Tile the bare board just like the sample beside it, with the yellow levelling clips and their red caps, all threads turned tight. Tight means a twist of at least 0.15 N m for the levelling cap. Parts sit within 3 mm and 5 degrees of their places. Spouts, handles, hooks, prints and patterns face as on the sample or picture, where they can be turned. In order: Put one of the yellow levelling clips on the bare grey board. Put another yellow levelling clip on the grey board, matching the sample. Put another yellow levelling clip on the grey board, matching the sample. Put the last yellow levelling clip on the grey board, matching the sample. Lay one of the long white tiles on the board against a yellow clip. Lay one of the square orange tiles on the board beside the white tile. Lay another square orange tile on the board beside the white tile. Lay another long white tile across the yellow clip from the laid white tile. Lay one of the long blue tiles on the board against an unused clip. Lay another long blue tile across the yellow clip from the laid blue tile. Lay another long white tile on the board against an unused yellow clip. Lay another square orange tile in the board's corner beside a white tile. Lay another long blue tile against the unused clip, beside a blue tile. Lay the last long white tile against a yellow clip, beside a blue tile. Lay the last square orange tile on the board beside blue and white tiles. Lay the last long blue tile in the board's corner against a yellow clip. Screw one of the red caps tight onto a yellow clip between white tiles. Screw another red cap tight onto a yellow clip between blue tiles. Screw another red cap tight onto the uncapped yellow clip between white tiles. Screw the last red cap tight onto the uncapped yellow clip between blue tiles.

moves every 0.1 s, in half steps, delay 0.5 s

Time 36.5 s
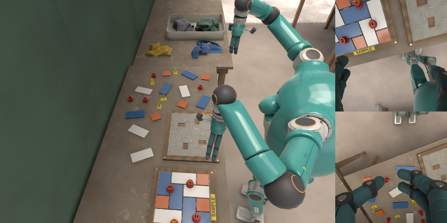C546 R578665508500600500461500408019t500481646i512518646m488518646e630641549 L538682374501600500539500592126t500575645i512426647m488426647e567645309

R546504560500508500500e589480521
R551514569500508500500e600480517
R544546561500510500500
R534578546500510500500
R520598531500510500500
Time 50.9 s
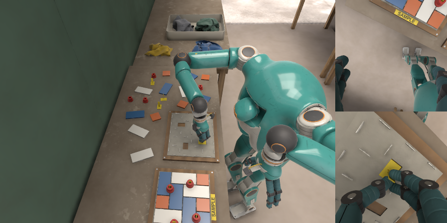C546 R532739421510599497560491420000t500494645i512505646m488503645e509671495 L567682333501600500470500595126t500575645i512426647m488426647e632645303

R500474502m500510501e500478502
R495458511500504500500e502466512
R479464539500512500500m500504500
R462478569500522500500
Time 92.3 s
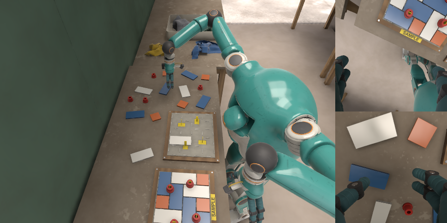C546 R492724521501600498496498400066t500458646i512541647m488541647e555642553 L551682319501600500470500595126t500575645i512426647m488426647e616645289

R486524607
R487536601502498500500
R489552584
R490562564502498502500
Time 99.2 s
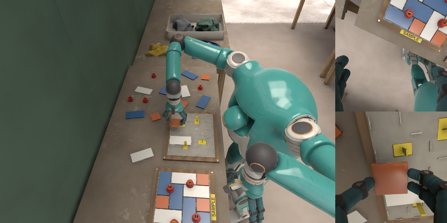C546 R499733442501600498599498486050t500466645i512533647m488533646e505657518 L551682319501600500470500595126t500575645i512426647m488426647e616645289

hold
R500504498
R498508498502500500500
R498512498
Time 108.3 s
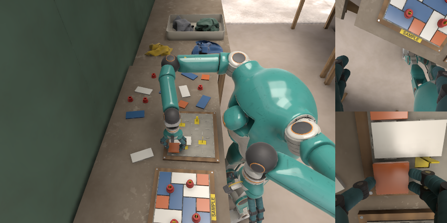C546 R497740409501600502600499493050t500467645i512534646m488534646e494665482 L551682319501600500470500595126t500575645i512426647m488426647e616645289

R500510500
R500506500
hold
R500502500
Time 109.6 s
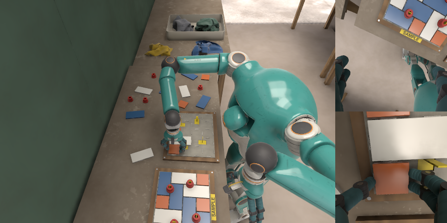C546 R497744409500600501600500492050t500467645i512534646m488534646e494668482 L551682319501600500470500595126t500575645i512426647m488426647e616645289

R490480499500510500500i500504500m500504500
R480474499500520500500i500503500m500503500
R467478496500528500500
R457488496500532500500
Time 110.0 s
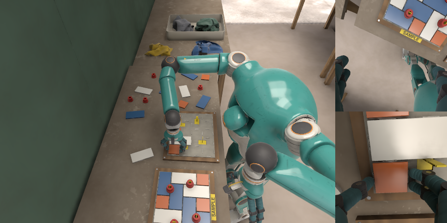C546 R497743409500600501600500492055t500464645i512536646m488536647e494668482 L551682319501600500470500595126t500575645i512426647m488426647e616645289

R453494494500534500500
R453498494500536500500e499496490
R453498494500536500500
R453498494498536502500
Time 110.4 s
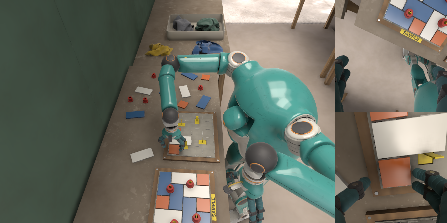C546 R494739409501600501598500482066t500458645i512541646m488541647e494666482 L551682319501600500470500595126t500575645i512426647m488426647e616645289

R453496494498536502500
R453500496500534500500
R453502496500534500500
R453502494498536502500
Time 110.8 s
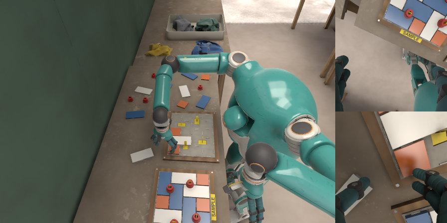C546 R483738408501600501590499457066t500458645i512541646m488541647e494665480 L551682319501600500470500595126t500575645i512426647m488426647e615645289

R453502494498536502500
R453504496500536502500
R455508496500534500500
R455512494500534500500
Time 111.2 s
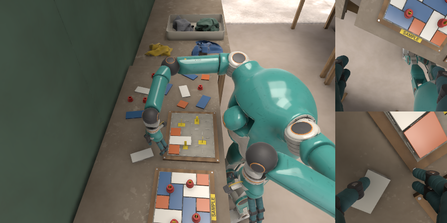C546 R473737407502600500576499435066t500458645i512541646m488541647e494666477 L551682319501600500470500595126t500575645i512426647m488426647e616645289

R461518495500534502500e504508473
R471522496498530502500e503508479
R484516498498516502500
hold
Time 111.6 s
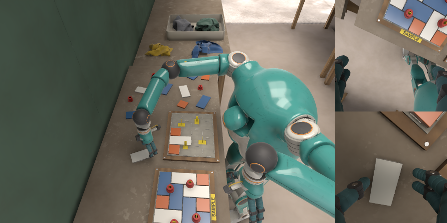C546 R463738406501600500555499417066t500458645i512541646m488541647e494668473 L551682319501600500470500595126t500575645i512426647m488426647e615645289

hold
R500500500500500500500
hold
hold
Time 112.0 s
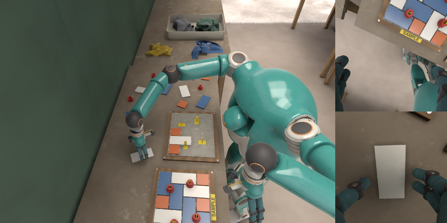C546 R455742404501600499535499406066t500458645i512541646m488541647e495670467 L551682319501600500470500595126t500575645i512426647m488426647e615645289

R500510500t500501500i500499500m500499500
R500520500500500498500t500504500i500497500m500497500
R500526500t500501500i500499500m500499500
R500524498t500504500i500497500m500497500
R500520500t500499500i500500501m500499500
R502514500t500499500
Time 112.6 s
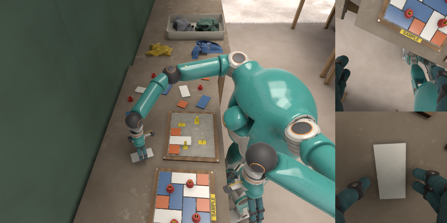C546 R455743404500600499534499406066t500458645i512541646m488541647e495671467 L551682319501600500470500595126t500575645i512426647m488426647e615645289

R500508500m500501500
Ri500501500
hold
hold
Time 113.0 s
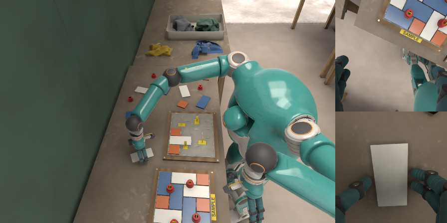C546 R455748404502600499534498406061t500461646i512539646m488539647e496674466 L551682319501600500470500595126t500575645i512426647m488426647e615645289

Rt500504500i500496500m500496500
Rt500505500i500495500m500495500
hold
Rt500505500i500495500m500495500
Rt500505500i500495500m500495500
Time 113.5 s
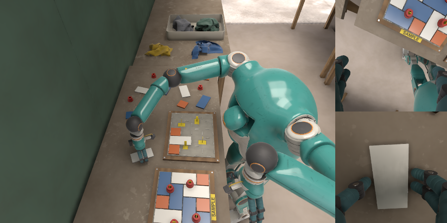C546 R455749404501600498534498406062t500459645i512539647m488539647e496675466 L551682319501600500470500595126t500575645i512426647m488426647e616645289

Rt500505500i500495500m500495500
Rt500505500i500495500m500495500
Rt500501500i500499500m500499500
Rt500504499i500498499m500498499
Rt500507499i500495499m500495499
Rt500510498i500493499m500493499
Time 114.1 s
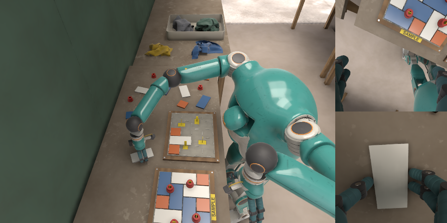C546 R455749404501600499534498406053t500464646i512535647m488534647e496675465 L551682319501600500470500595126t500575645i512426647m488426647e615645289

hold
Ri500493499m500493499
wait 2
R502486502500502500500
R506466501500504500500
R520442499502508502500
R542434498504512501500
R570440499506516501500e498450529
R593454500506518501500e500454528
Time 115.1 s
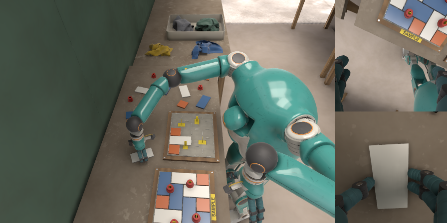C546 R455749404501600499534498406050t500466645i512533646m488533646e496675465 L551682319501600500470500595126t500575645i512426647m488426647e615645289

R605470500506520501500e501466524
R609480500506520499500e502474514
R613492499506518499500e501482504
R611496499506518499500e501484494
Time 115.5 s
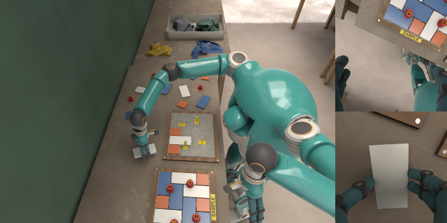C546 R462737404500600501527501404050t500466645i512533646m488533646e495668469 L551682319501600500470500595126t500575645i512426647m488426647e616645289

R611502499506520499500
R611504497506520499500
R601516499506518499500
R585526499506516499500
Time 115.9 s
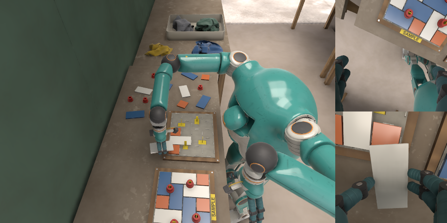C546 R485731405499600505513505401050t500466645i512533646m488533646e495660475 L551682319501600500470500595126t500575645i512426647m488426647e616645289

R556538499504512499500
R528542498502508500500
R510528501
hold
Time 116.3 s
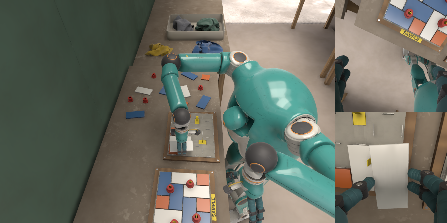C546 R509731405500600510499510400050t500466645i512533646m488533646e495657472 L551682319501600500470500595126t500575645i512426647m488426647e616645289

hold
hold
R497504508500500498500
R494510517499500496500e496500519
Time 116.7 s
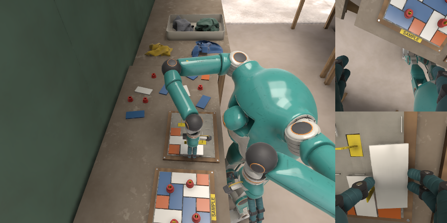C546 R519739405501599512492512401050t500466645i512533646m488533646e496662466 L551682319501600500470500595126t500575645i512426647m488426647e616645289

R494514515
R497512506
R500510502
R500508500
R500506500
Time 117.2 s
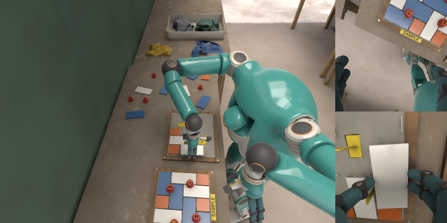C546 R519740405501599512492512401050t500466645i512533646m488533646e495662467 L551682319501600500470500595126t500575645i512426647m488426647e616645289

hold
hold
R502500498
hold
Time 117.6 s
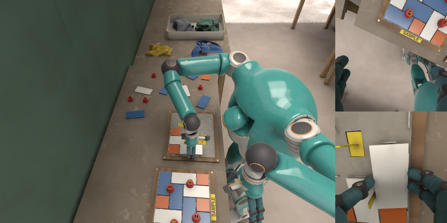C546 R518742407503599512492512401050t500466645i512533646m488533646e495663469 L551682319501600500470500595126t500575645i512426647m488426647e616645289

hold
Rt500507499i500495499m500495499
R500498500t500502500i500498500m500498500
Rt500499500i500501500m500501500
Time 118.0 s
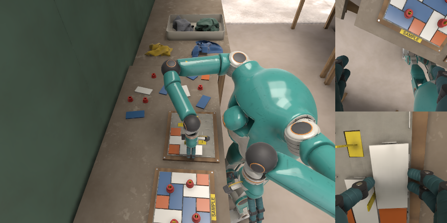C546 R518743407503599512492512401050t500466645i512533646m488533646e495664469 L551682319501600500470500595126t500575645i512426647m488426647e616645289

R500496500t500498500i500502500m500502500
R500494500t500497500i500504500m500504500
R498490502t500493500i500507500m500507500
R487480510
R475474522498498500500
R455478542498496500500i500502500m500502500
R439488559498496500500
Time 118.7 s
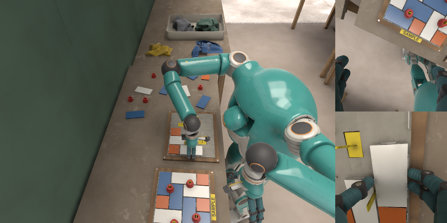C546 R519743407503599512492512401052t500464645i512534646m488534646e495664469 L551682319501600500470500595126t500575645i512426647m488426647e615645289

R428494566496496501500i500501500
R422496569496496501500
R423498571498496500500e512490577
R422498569498496500500e515490571
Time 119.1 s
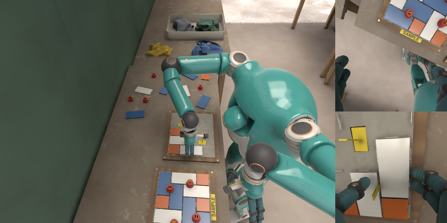C546 R516739409502599511492511401065t500458645i512540646m488540646e495661473 L551682319501600500470500595126t500575645i512426647m488426647e616645289

R422500569496496501500e517494566
R423502571496496501500
R423500571498494500500
R422498569496494501500
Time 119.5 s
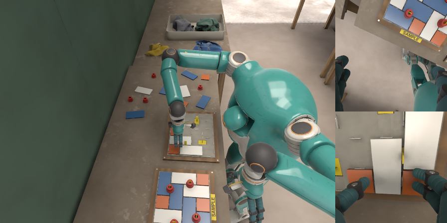C546 R501737423502600509496509400066t500458645i512541646m488541646e495660490 L551682319501600500470500595126t500575645i512426647m488426647e616645289

R422500569496496501500
R422500569496496501500
R422502569498496500500
R422502569498494500500e508502515
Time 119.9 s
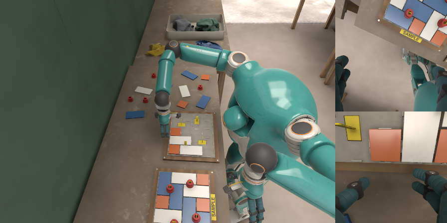C546 R484737438501600506499506400066t500457645i512541646m488541646e499659505 L551682319501600500470500595126t500575645i512426647m488426647e615645289

R422504569496494503500e505504509
R424504569496496503500e501510504
R432510564498496500500e497516496
R441516554498496500500e493520491
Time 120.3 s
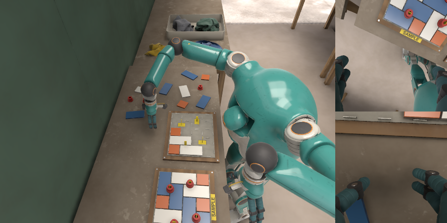C546 R467737453501600503502503400066t500457645i512541646m488541646e502660514 L551682319501600500470500595126t500575645i512426647m488426647e616645289

R453518539498496502500
R469526526
R484514514
hold
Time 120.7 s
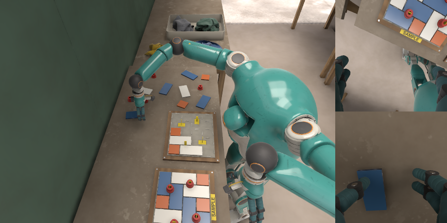C546 R449738468500600501506501400066t500457645i512541646m488541646e504661516 L551682319501600500470500595126t500575645i512426647m488426647e616645289

hold
hold
R496512499498500498500t500503500i500498500m500498500
R494522497t500506500i500495500m500495500
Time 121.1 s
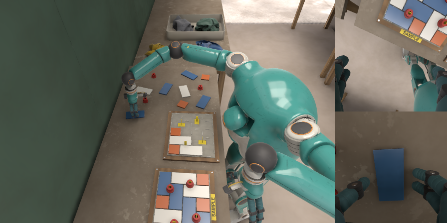C546 R439742477501600499508499400066t500457645i512541646m488541646e502666514 L551682319501600500470500595126t500575645i512426647m488426647e615645289

R496528497t500502500i500498500m500498500
R497524496m500501500
R500520498t500498500i500501500m500502500
R500514500m500501500
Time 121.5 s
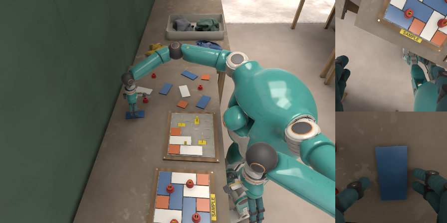C546 R438743478500600500508500400066t500457645i512541646m488541646e502666514 L551682319501600500470500595126t500575645i512426647m488426647e616645289

hold
Ri500501500
R500506500500500498500
hold
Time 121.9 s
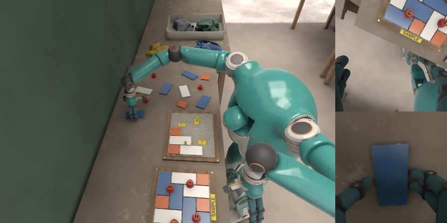C546 R438748477501600498508498400060t500461645i512538646m488538646e501670512 L551682319501600500470500595126t500575645i512426647m488426647e615645289

hold
Rt500504500i500496500m500496500
Rt500505500i500495500m500495500
hold
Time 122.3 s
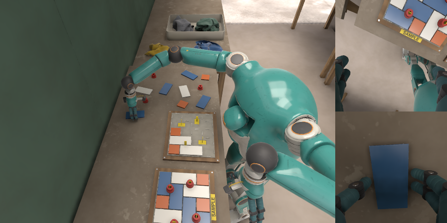C546 R438749477501600498508498400062t500460645i512539646m488539646e501670511 L551682319501600500470500595126t500575645i512426647m488426647e616645289

R500504500t500505500i500495500m500495500
Rt500505500i500495500m500495500
Rt500505500i500495500
Rt500505500i500501500m500495500
Rt500501500
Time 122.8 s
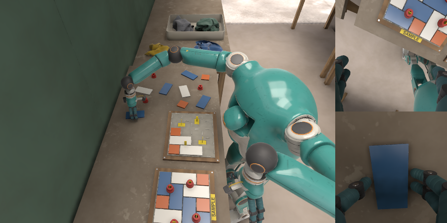C546 R437749477501600498508498400060t500460645i512537646m488538646e501670511 L551682319501600500470500595126t500575645i512426647m488426647e615645289

Rt500502500i500498500m500499500
Rt500505500i500495500m500497500
Rt500509498i500493499m500495499
Rt500510498i500493499m500494499
